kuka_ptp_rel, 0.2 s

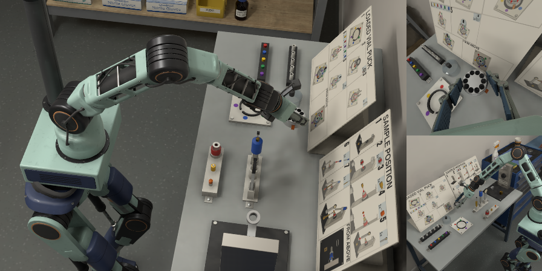R joints 13 42 34 105 33 8 105, 619 247 105, 41 50 -76, 77 -64 0, 68. Torso joints 381. Base. Camera 492 -1057 1536, -7 63 -77, 99 13 2

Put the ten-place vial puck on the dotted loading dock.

PTP_REL {A1 -6.70, A2 -3.34, A3 -2.95, A4 4.39, A5 5.55, A6 -8.02, A7 6.26}
GRIP(58.4)
